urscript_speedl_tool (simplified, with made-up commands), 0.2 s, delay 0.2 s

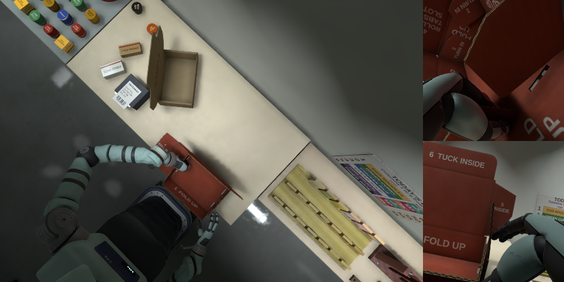R -28 1222 -248, 0 60 80, 71 -57 42, 81, tips 13 -11 103, 17 80 106, 3 89 105. L -132 1290 -2, 17 95 25, -79 -2 62, 0, tips 12 -28 104, 16 -38 104, 4 -40 104. Base. Camera 2084, 0 100 8, 100 0 0

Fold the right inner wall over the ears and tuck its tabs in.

right: speedl(in_tool([0.006, 0.005, 0.001, 0.10, -0.07, -0.02]), a=5)
right: rq_move(13)
right: set_thumb([0.000, 0.021, 0.003])
right: set_index([-0.005, -0.023, 0.000])
right: set_middle([0.000, -0.029, -0.002])
left: speedl(in_tool([0.000, 0.000, 0.000, 0.00, 0.00, 0.00]), a=5)
left: rq_move(253)
left: set_thumb([0.000, 0.000, 0.000])
left: set_index([0.000, 0.000, 0.000])
left: set_middle([0.000, 0.000, 0.000])
set_base([0.000, 0.000, 0.00])
